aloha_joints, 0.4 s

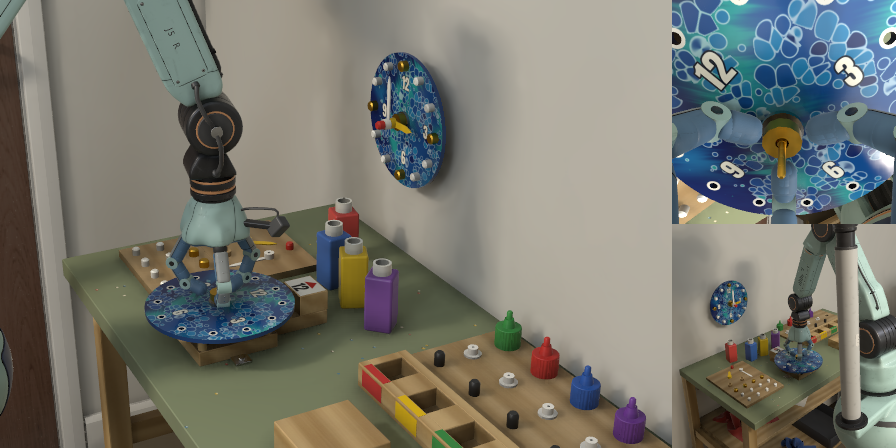R joints 9 22 129 3 21 152, 351 -56 68, 1 0 -100, -96 -28 -1, 32, tips 0 -24 132, 21 12 132, -20 12 132. Torso joints 278. Base. Camera -145 -1325 779, 43 81 -41, 88 -47 1
[0.149, 0.391, 2.254, 0.058, 0.358, 2.654, 0.23, 0.000, -0.024, 0.132, 0.021, 0.012, 0.132, -0.020, 0.012, 0.132, 0.278, 0.000, 0.000, 0.000]

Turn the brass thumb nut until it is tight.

[0.151, 0.392, 2.252, 0.069, 0.362, 1.753, 0.23, 0.000, -0.024, 0.133, 0.021, 0.012, 0.132, -0.020, 0.013, 0.132, 0.278, 0.000, 0.000, 0.000]
